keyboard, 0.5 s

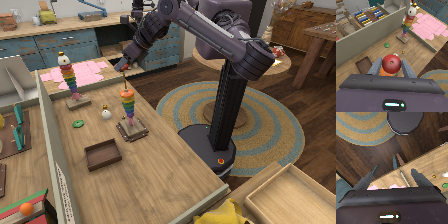R -172 318 1225, -1 100 0, 12 0 -99, 110. L -179 297 679, -69 71 16, 22 0 97, 55. Camera 626, 0 61 79, 100 0 0

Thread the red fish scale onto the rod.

L> d10 f5 s14 x8
